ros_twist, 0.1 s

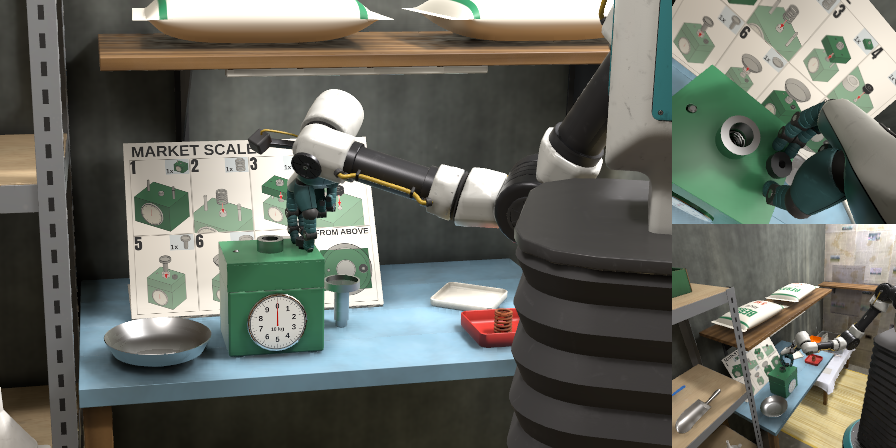R 519 -423 165, -1 0 -100, 51 -86 0, 32, tips 15 23 124, 24 70 126, 6 70 125, -10 40 63, -21 40 57. Base. Camera 62 1148 620, 24 -94 -26, -97 -25 1

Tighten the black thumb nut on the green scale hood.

twist: {linear: {x: 0.003, y: 0.005, z: 0.000}, angular: {x: 0.04, y: -0.04, z: 1.70}}
gripper: {position: 0.032}
thumb: {thumb_x: 0.000, thumb_y: 0.000, thumb_z: 0.000}
index: {index_x: 0.000, index_y: 0.000, index_z: 0.000}
middle: {middle_x: 0.000, middle_y: 0.000, middle_z: 0.000}
ring: {ring_x: 0.000, ring_y: 0.000, ring_z: 0.000}
little: {little_x: 0.000, little_y: 0.000, little_z: 0.000}
cmd_vel: {linear: {x: 0.000, y: 0.000}, angular: {z: 0.00}}
